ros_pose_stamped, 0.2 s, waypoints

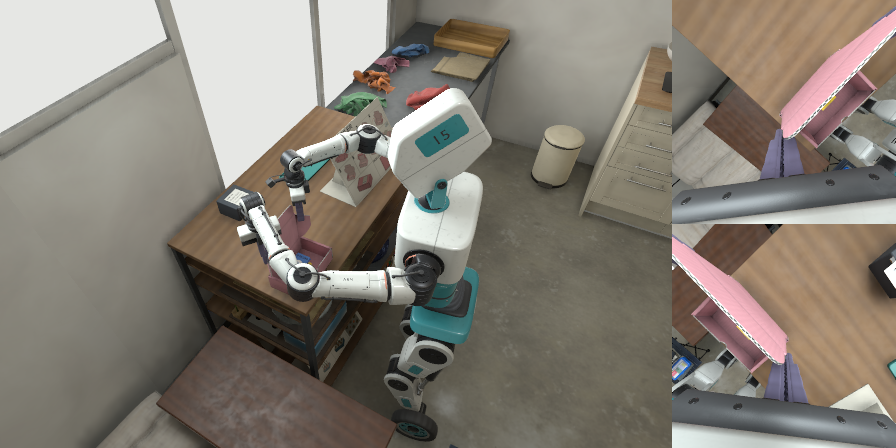R 533 -54 1035, -2 1 -100, 51 -86 -1, 2. L 566 165 1035, -2 1 -100, -75 -66 1, 2. Base. Camera -28 985 2232, 26 -63 -73, -94 -33 -4
right_pose: {position: {x: 0.5329, y: -0.0536, z: 1.0355}, orientation: {x: -0.964, y: -0.264, z: 0.007, w: 0.005}}
right_gripper: {position: 0.0019}
left_pose: {position: {x: 0.5662, y: 0.1653, z: 1.0354}, orientation: {x: 0.910, y: -0.414, z: -0.009, w: 0.001}}
left_gripper: {position: 0.0019}
base: {forward: 0.0000, left: 0.0000, turn_left: 0.000}

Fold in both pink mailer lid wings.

right_pose: {position: {x: 0.5294, y: -0.0476, z: 1.0275}, orientation: {x: -0.993, y: -0.115, z: 0.012, w: 0.005}}
right_gripper: {position: 0.0000}
left_pose: {position: {x: 0.5620, y: 0.1603, z: 1.0274}, orientation: {x: 0.963, y: -0.271, z: -0.013, w: 0.003}}
left_gripper: {position: 0.0004}
